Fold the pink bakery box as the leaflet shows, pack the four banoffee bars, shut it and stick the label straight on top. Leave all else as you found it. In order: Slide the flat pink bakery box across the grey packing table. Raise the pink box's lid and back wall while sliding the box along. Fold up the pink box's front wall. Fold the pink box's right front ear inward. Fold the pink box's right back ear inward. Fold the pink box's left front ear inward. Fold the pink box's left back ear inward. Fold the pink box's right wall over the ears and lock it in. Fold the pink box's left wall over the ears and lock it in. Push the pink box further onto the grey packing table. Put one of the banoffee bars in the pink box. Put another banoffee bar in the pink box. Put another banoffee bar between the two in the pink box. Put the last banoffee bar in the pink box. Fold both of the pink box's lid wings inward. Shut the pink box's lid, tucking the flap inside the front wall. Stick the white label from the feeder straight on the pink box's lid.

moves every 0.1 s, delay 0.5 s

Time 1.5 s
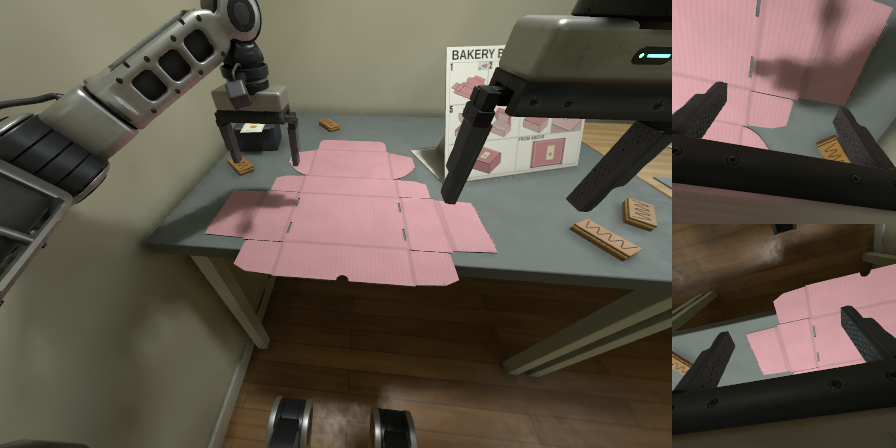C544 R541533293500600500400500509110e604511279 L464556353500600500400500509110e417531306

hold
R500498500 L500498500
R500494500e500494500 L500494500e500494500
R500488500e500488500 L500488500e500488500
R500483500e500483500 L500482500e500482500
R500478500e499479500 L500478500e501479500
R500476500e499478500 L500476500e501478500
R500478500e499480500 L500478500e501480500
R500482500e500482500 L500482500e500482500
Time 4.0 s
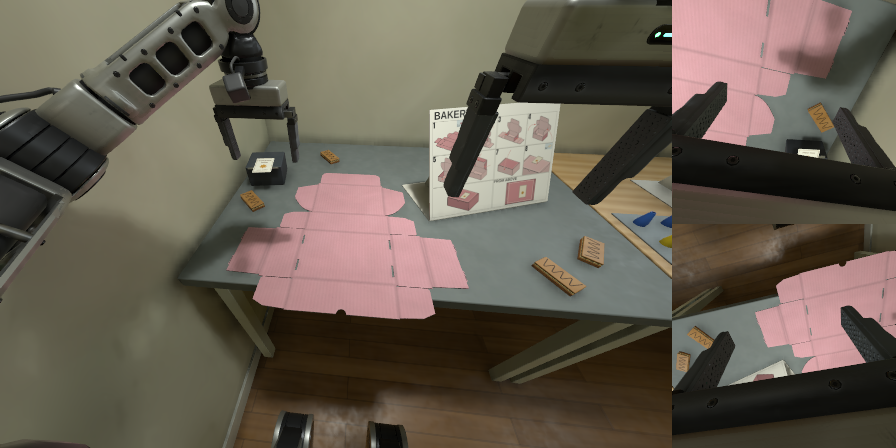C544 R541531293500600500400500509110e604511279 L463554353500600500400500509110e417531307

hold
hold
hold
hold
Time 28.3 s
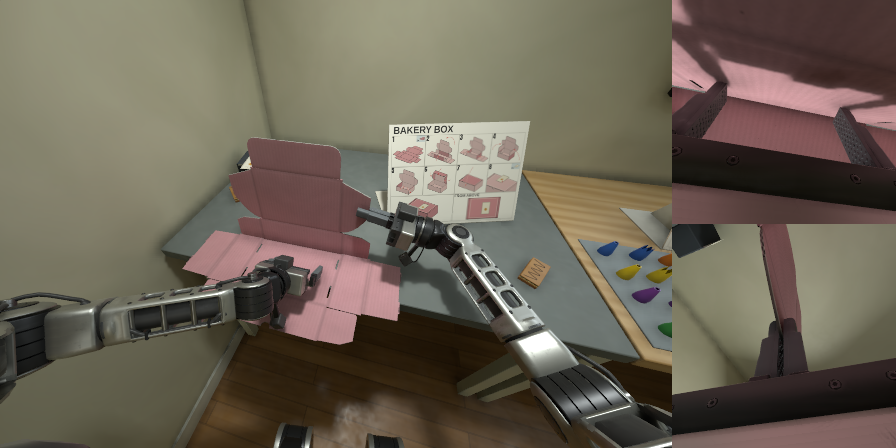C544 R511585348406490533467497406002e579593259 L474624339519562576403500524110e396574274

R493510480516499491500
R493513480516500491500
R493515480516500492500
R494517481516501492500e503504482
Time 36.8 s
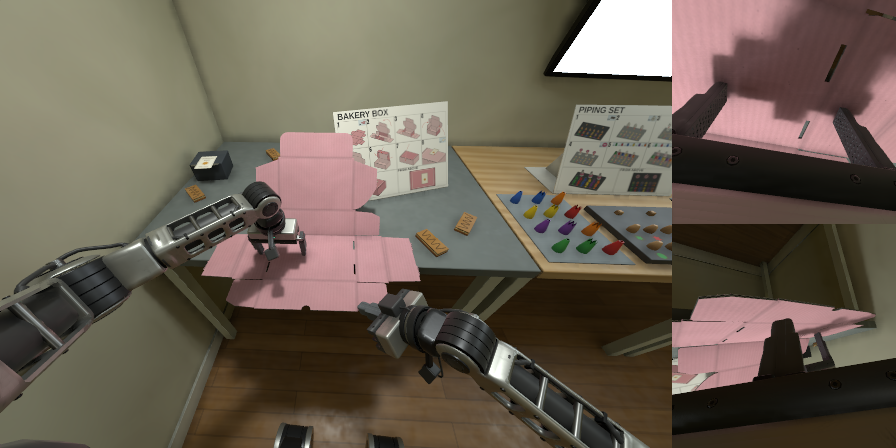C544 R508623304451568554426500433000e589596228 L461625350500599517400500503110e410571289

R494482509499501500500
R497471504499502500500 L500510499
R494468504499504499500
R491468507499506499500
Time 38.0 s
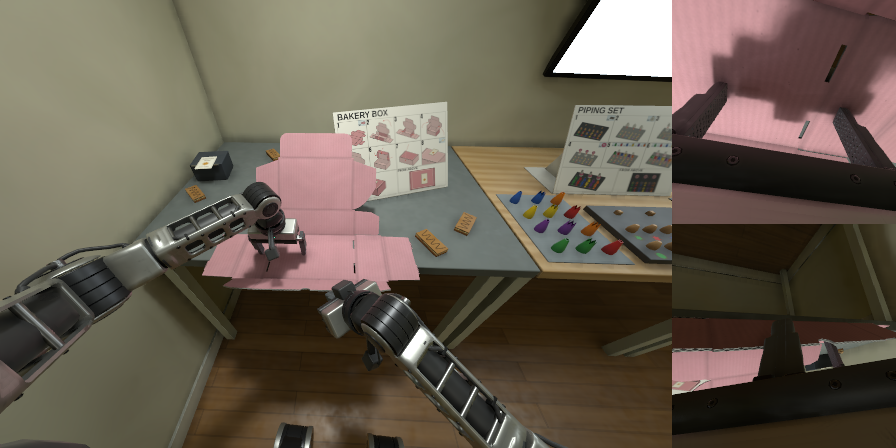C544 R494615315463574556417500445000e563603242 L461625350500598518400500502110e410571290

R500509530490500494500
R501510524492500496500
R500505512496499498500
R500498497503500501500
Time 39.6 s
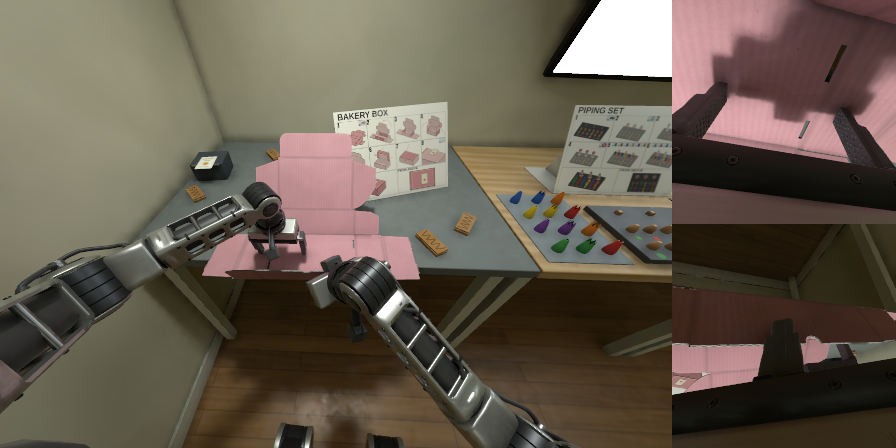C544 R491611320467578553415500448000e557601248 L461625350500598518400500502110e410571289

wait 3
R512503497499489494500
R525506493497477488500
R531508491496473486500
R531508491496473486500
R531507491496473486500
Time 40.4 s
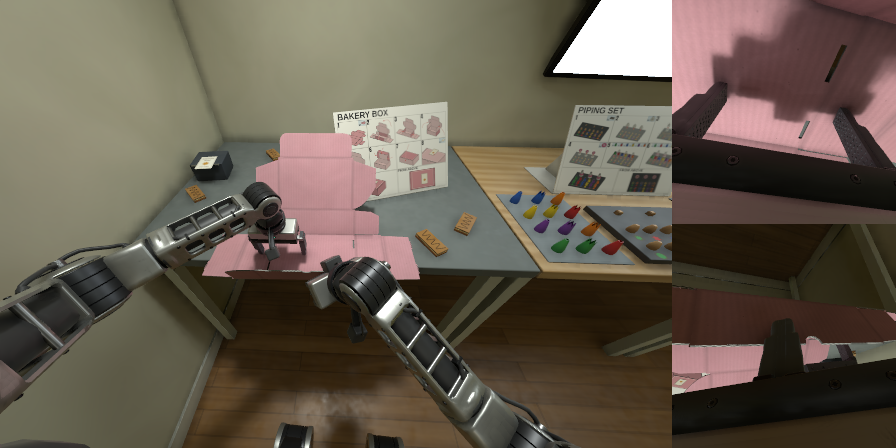C544 R491611320467578553415500447000e557601248 L461625351500598518400500502110e410571290

R531507491496473486500
R531507490497473486500
R532507492497473486500
R529507500496476488500
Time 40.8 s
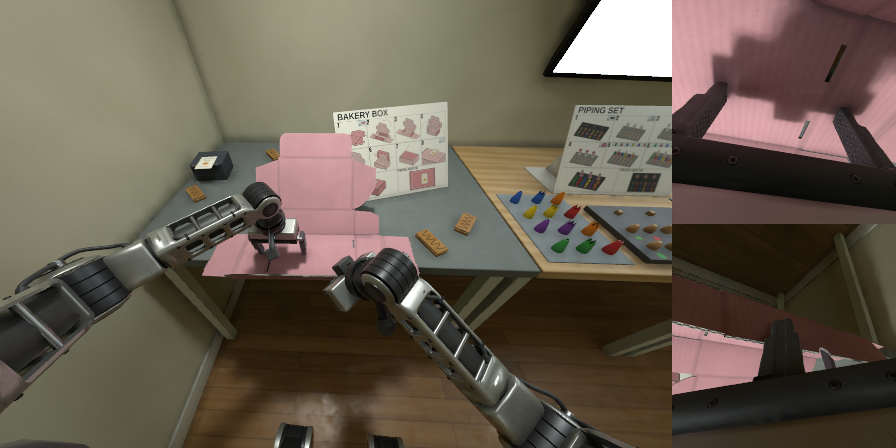C544 R503614316466586537441511420000e572597254 L461625351500598518400500502110e410571289

R524508510496481491500
R515507521498490495500
R508506530499497498500
R502502534498500499500
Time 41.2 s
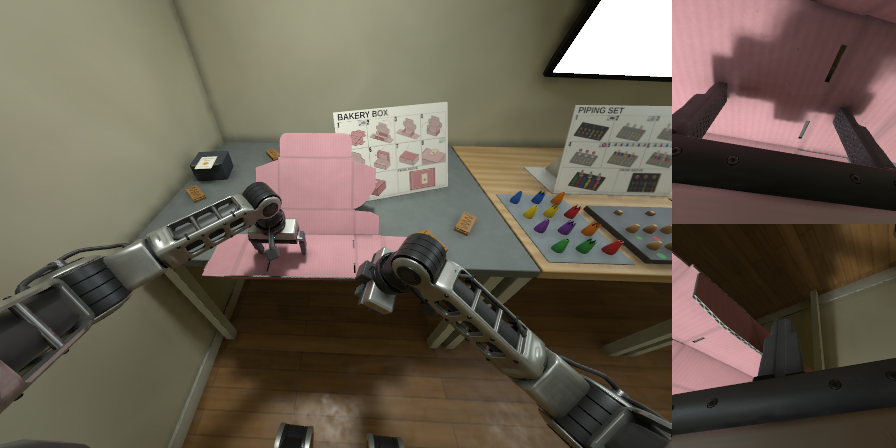C544 R517616312474594521481516403000e584590259 L461625351500598518400500502110e410571290

R500499535498500500500
R493496533497500500500
R485494529497500500500
R476493523497500500500
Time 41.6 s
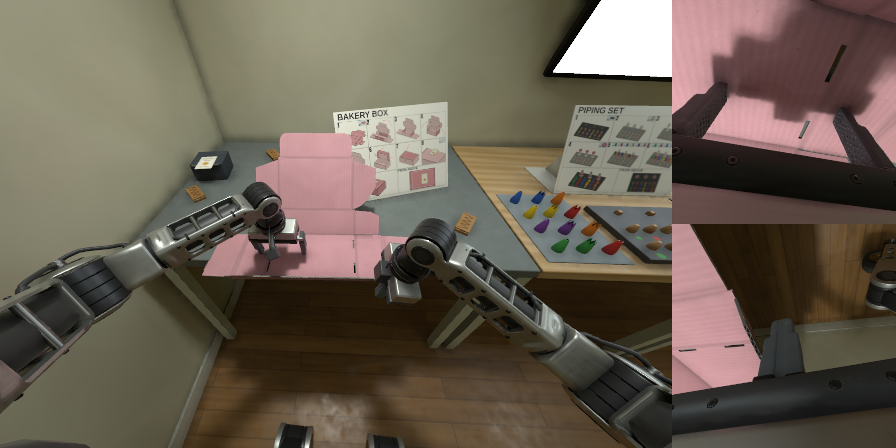C544 R524619318479597513499513401000e586586265 L461625351500598518400500502110e410571289

R471495516497501500500
R468498508497501500500
R467501499496500500500
R469506490496500500500
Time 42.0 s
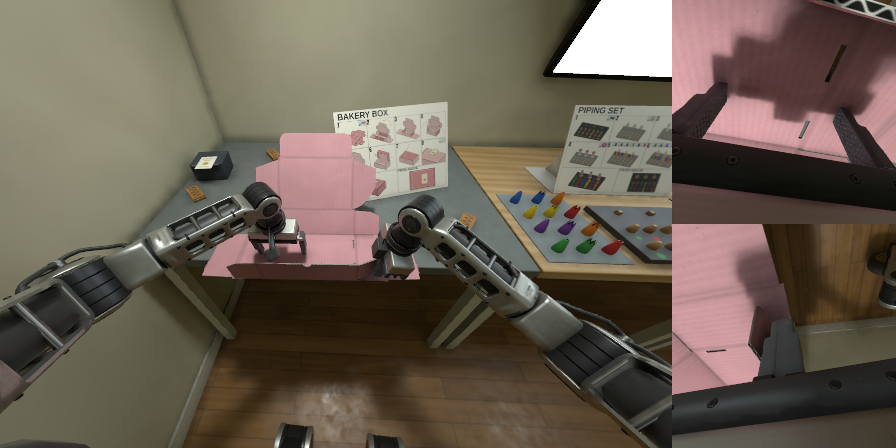C544 R522618332479597509500509400000e578581276 L461625351500598518400500502110e410571289

R473508485497500500500
R484507488
hold
hold
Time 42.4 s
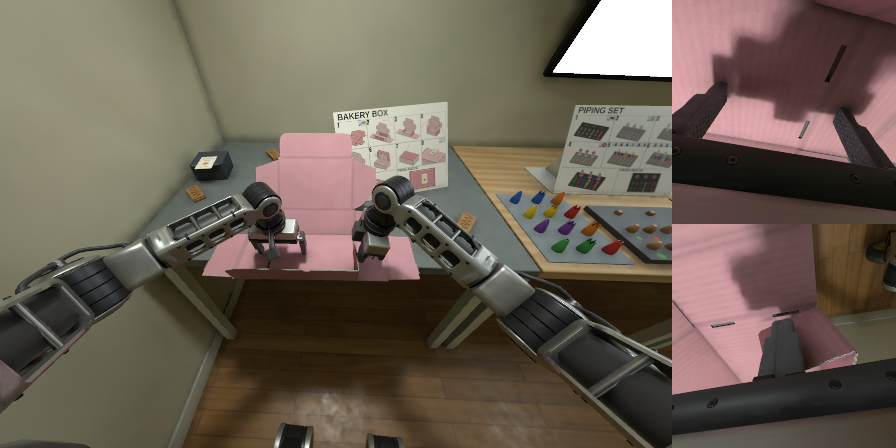C544 R508616337479598503500503400000e566578283 L461625351500598518400500502110e410571289

hold
hold
hold
R500502501
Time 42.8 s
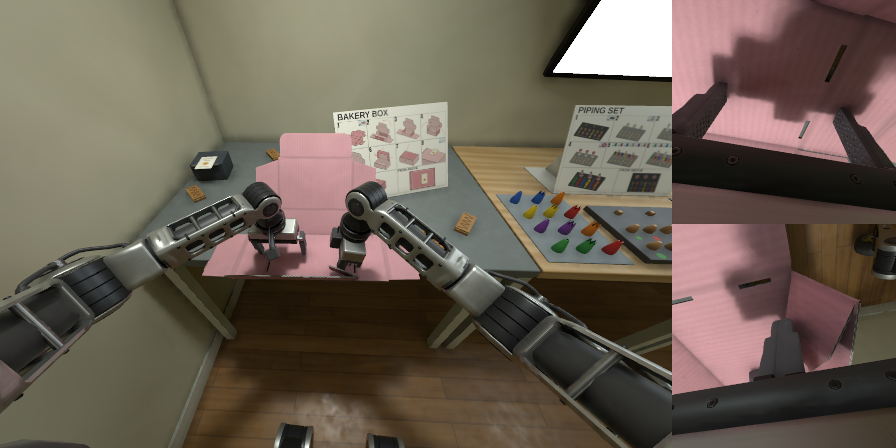C544 R501618332480598500499500400000e562580282 L461625351500598518400500502110e410571290

hold
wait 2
R514497510501500500500
R528493518503500500500
R538494515504501501500
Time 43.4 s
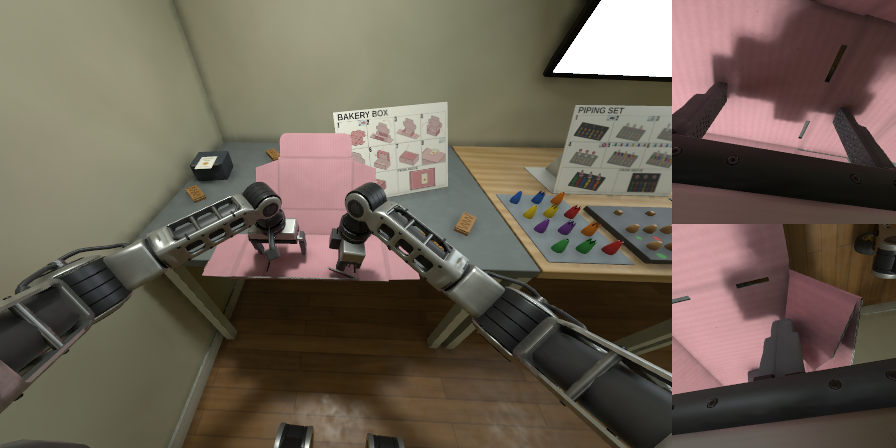C544 R501619332479598500500500400000e562580282 L461625351500598518400500502110e410571289

R542498509503502502500
R548500513499508505500
R549500523496516508500
R539499534498523509500
R526497542501529508500
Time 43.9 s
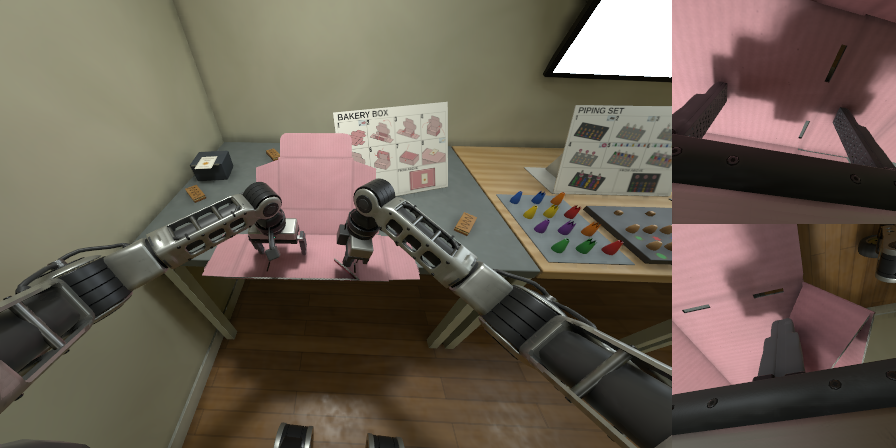C544 R509617337479598503499503400000e569579282 L461625350500598518400500502110e410571289

R520497547503531508500
R517498550504530508500
R511500552504522506500
R502502553504514505500
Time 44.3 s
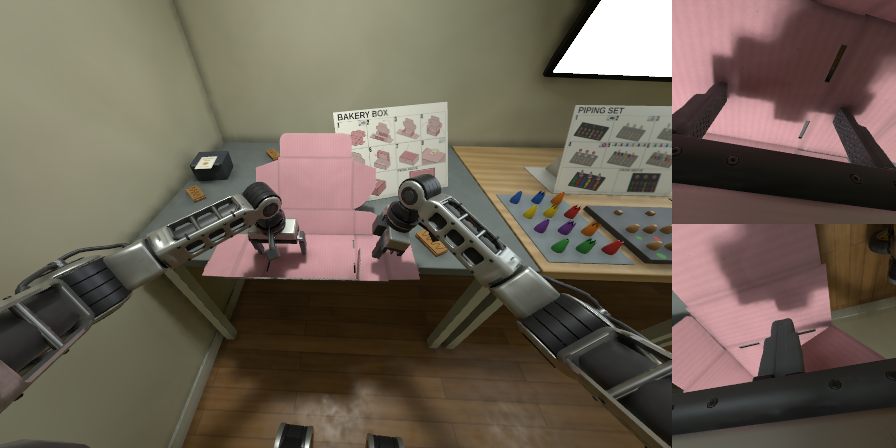C544 R531616346470595508477501403000e579578279 L461625350500598518400500502110e410571289

R496504549505510505500
R489506539505507505500
R484508532505505505500
R479508519506501504500
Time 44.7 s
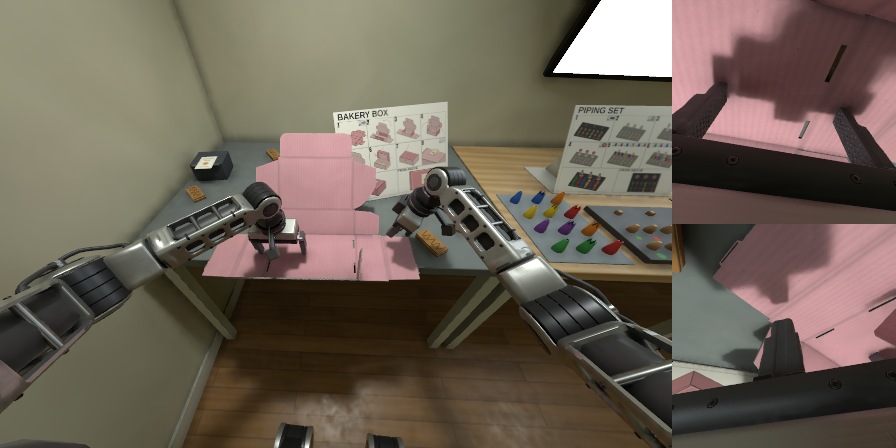C544 R538615367466591525440500420000e574574284 L461625351500598518400500502110e410571289

R474508499505493504500
R476507481503484503500
R485503469502477501500
R491501465500483500500
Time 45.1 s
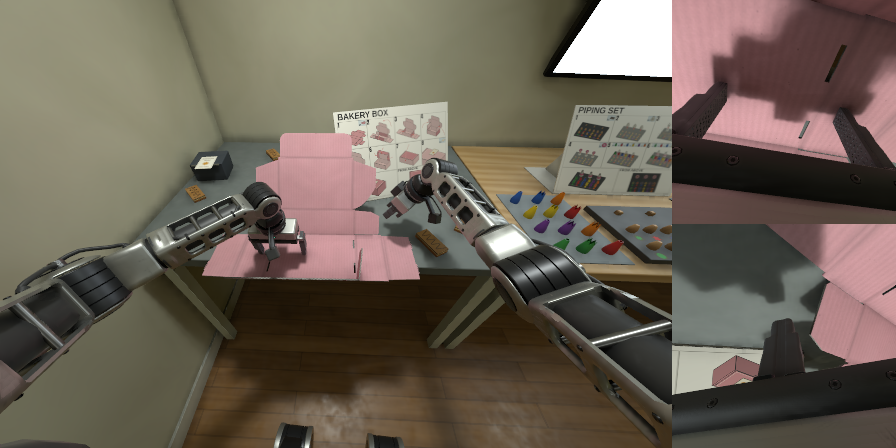C544 R535617384462586535431499427000e562562294 L461625350500598518400500502110e410571289

R493497470499499499500
R492494474498512498500
R486493475498518498500
R480493477497520498500
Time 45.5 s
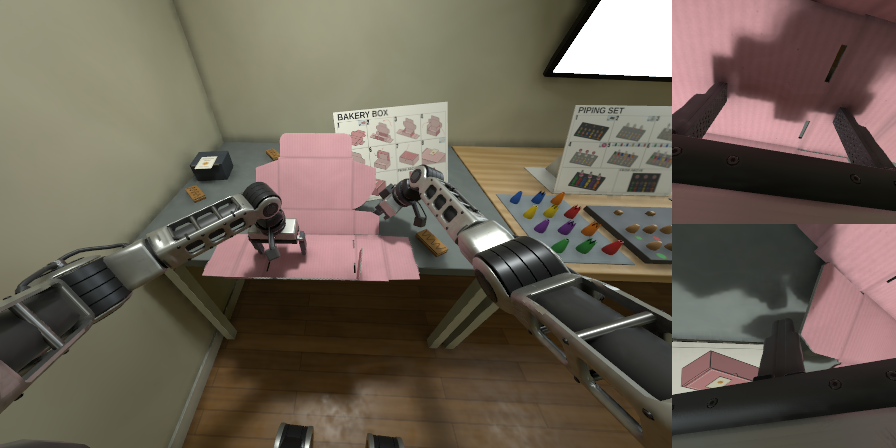C544 R526619378452582530448501415000e563569291 L461625350500598518400500502110e410571289

R474494484497521498500
R469495492497522497500
R466499500496521497500
R467505507495521498500
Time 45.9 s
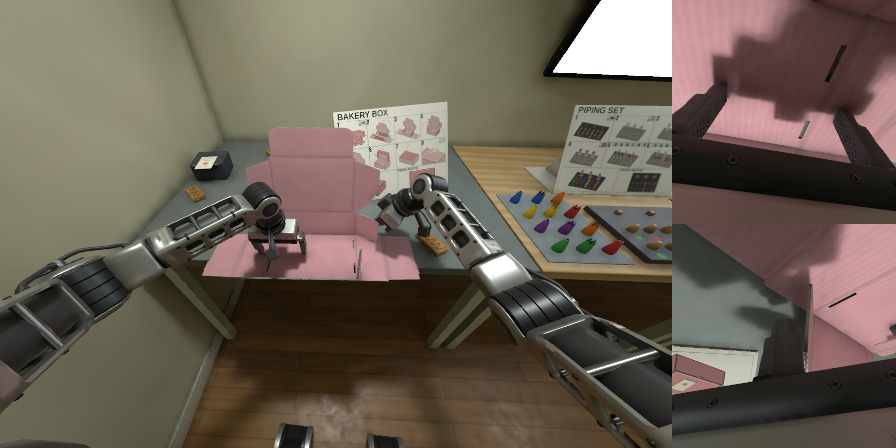C544 R522617366457584534438501421000e569581280 L461625351500598518400500502110e410571289

R471512515495519498500
R476515519496516498500
R486511514497510499500
R496504505499503500500
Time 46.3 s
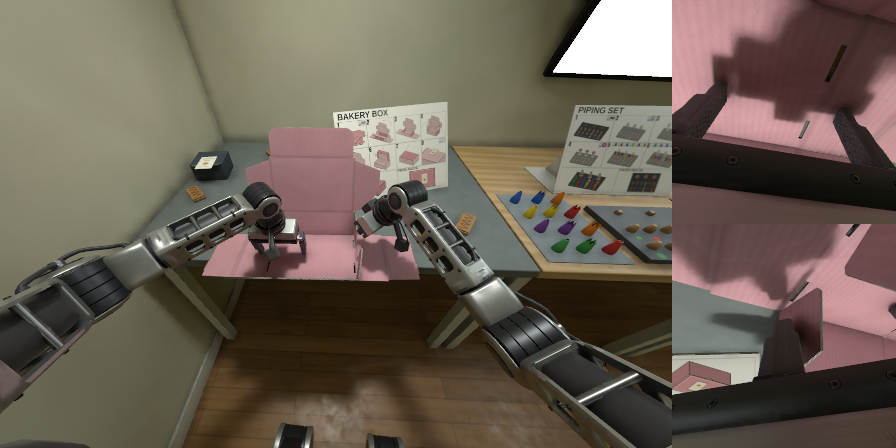C544 R510615362473587542416501445000e560584278 L461625351500598518400500502110e410571289

R507496494501495501500
R516490485503488501500
R524489484504483502500
R528492488504481502500
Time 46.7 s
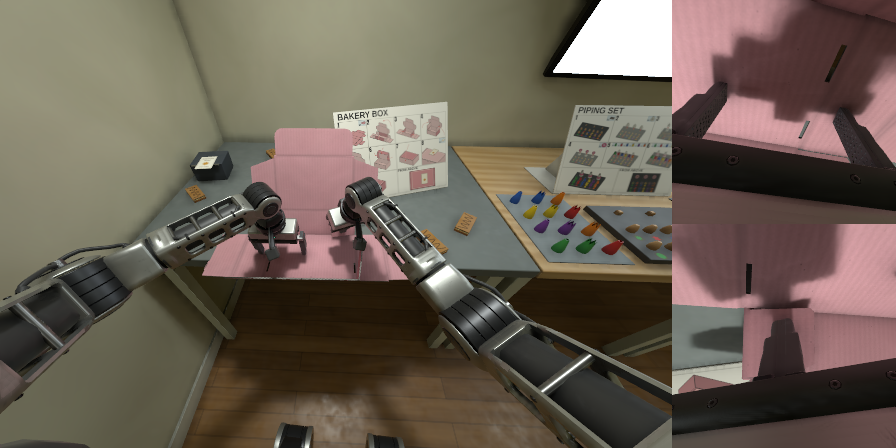C544 R500619367485590541406500466000e546578284 L461625350500598518400500502110e410571289

R530497495503479502500
R530502499502478502500
R529505496500477501500
R526505491499476499500
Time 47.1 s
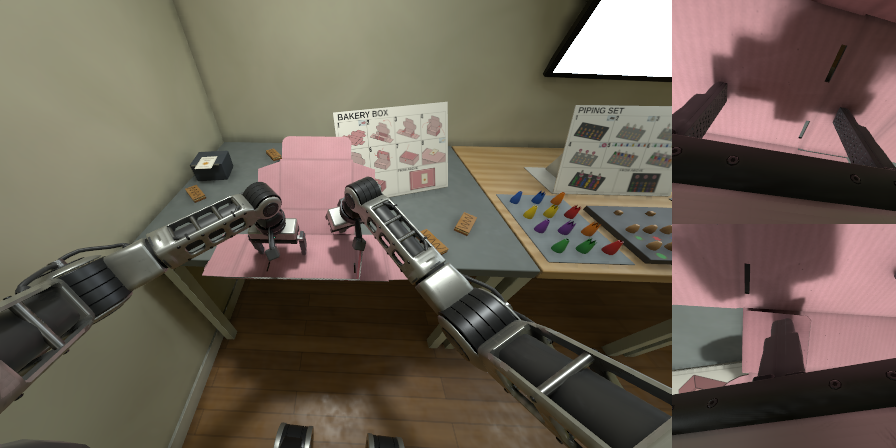C544 R505616363479588542410500456000e555583279 L461625351500598518400500502110e410571290

R516503493499483499500
hold
hold
hold
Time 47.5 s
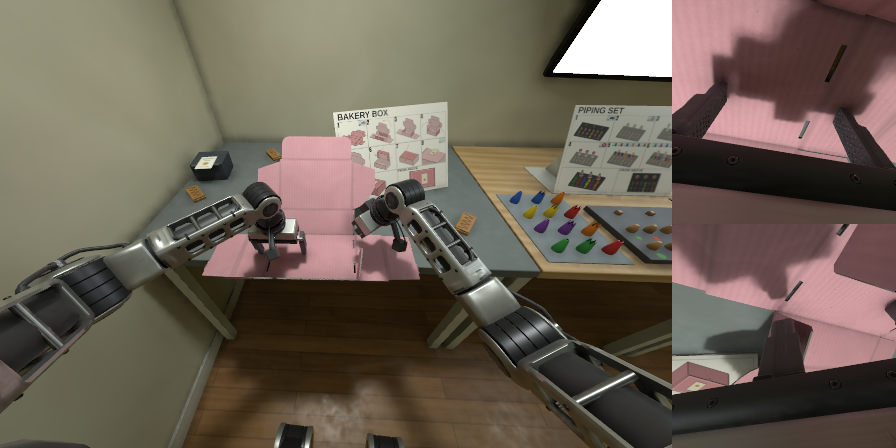C544 R518615361464586537429500430000e569584277 L461625351500598518400500502110e410571289

R500501501
R500502500500499499540 L500507498
R501504498498491495540 L501488499
R502505495497481491540 L501464500499500500494
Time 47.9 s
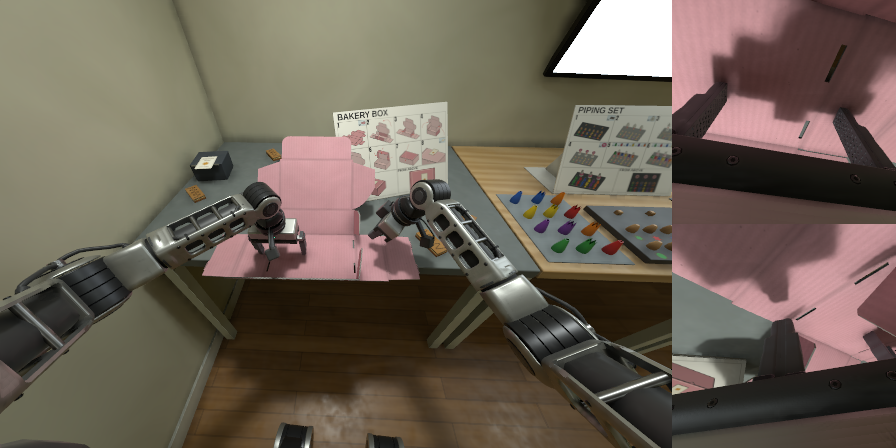C544 R523616358458586528444500417000e572583277 L461625351500598518400500502110e410571289

R503505493497476489540 L499445502501501500500
R504506492496475489500 L497445498501505500477
R504507492496475489500 L489462489500515500500
R504508493496476489500 L481481480500526500476
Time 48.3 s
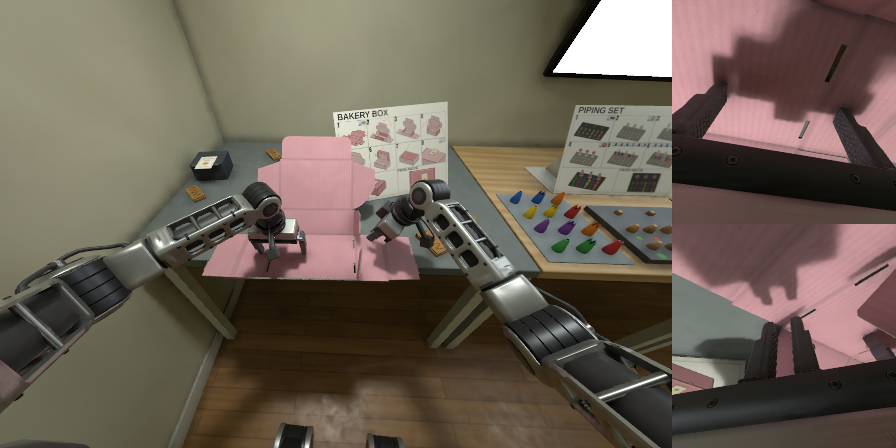C544 R524616357460588525448501414040e572582278 L461623350500599517400500502110e410570289

R503512495498484492500 L476491476501531499500
R501516498499493496500 L476493475501532499481
R501515499 L477494474501532500500
R500508500500499500500 L479495473502532500463
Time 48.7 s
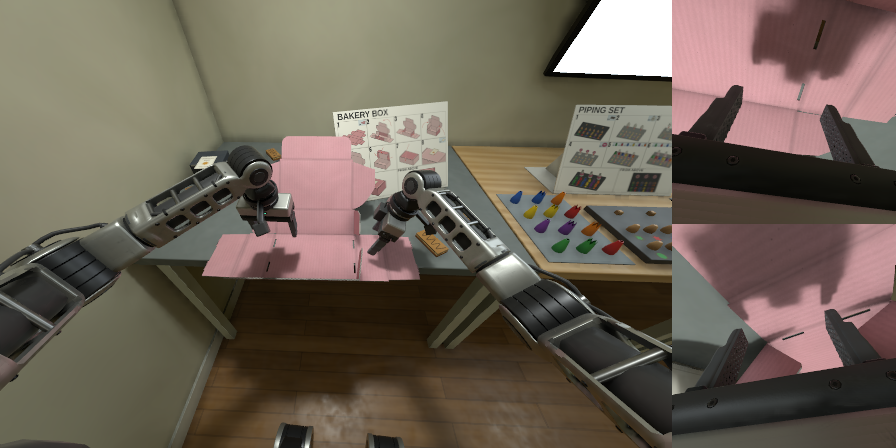C544 R525620354470595505488501401080e570575284 L458601347503598518402500518066e405563291

R500505500 L483499470503532501500
R500506500 L487503466504532502500
R500508500 L490505464504532502500
R500510500 L491507464505532503500
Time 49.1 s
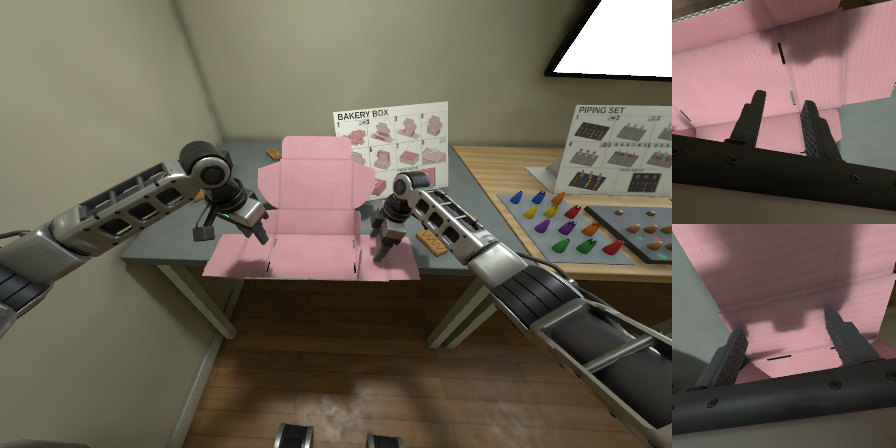C544 R526625353476597500499500400080e568573286 L449598337511598517418500557037e390558280

R500511500 L492512466505531503500
R500513500 L494520469504530502500
L497536484503523501500
L501549502501515501500
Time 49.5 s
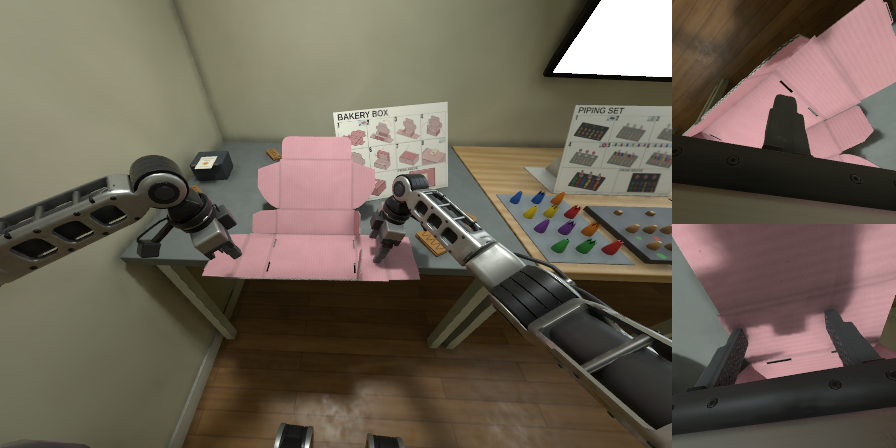C544 R526625353475597500499500400080e567573287 L443599323517597516454494588000e379551267

L501539519499507500500e510521513
L498519531499502500500
L497506537499500500500
L499502537498500500500
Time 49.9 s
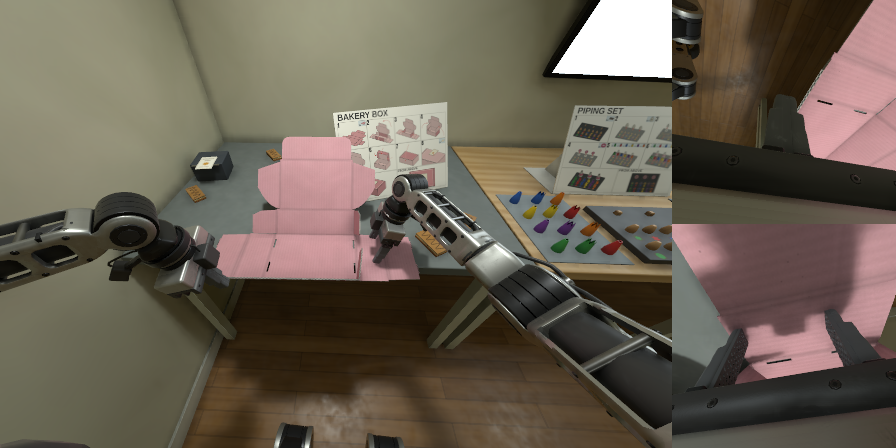C544 R526625354475597500499500400080e567573288 L440608311520597515494486599000e374545258

L505498536497500500500
L513494533496500500500
L522493527497500501500
L528494520497500501500
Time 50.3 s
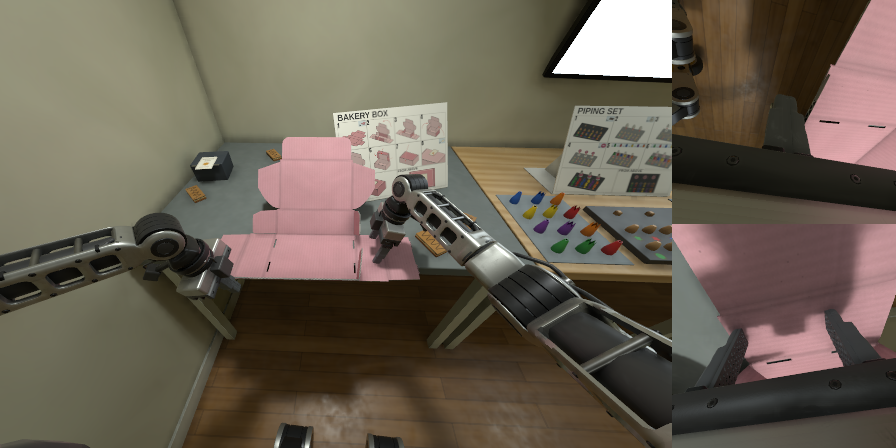C544 R526625354475597500499500400080e567573287 L440619324521597512501488599000e378554264

L533498511496499500500
L535501503496499500500
L534505492496500500500
L529509484496500500500
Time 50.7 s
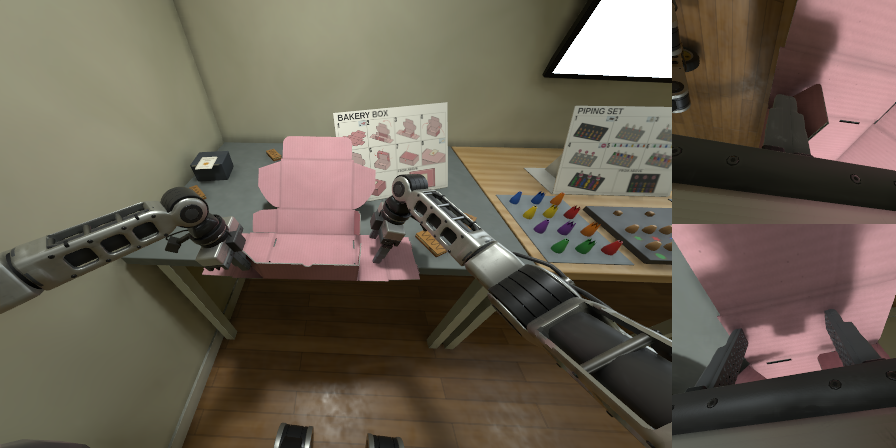C544 R526625354476597500499500400080e567573287 L445617335521598508501492600000e387560276

L518508487
hold
hold
hold
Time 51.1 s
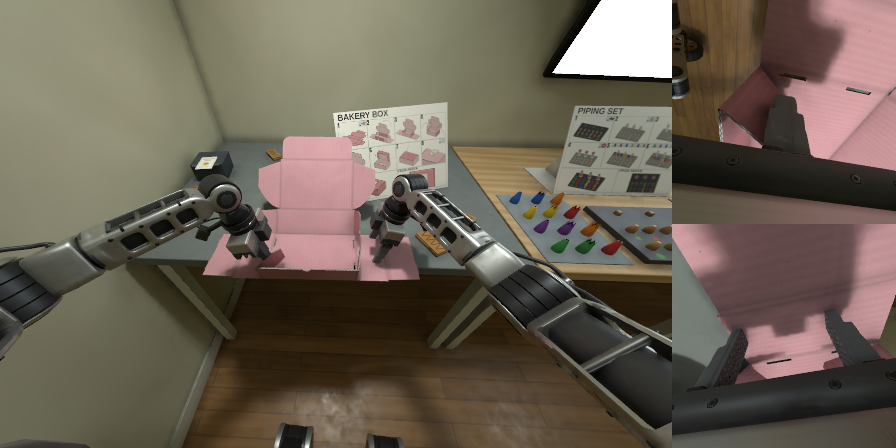C544 R526625354475597500499500400080e567573287 L460617335520598501501499600000e397564284

hold
hold
L499503502
L499503503
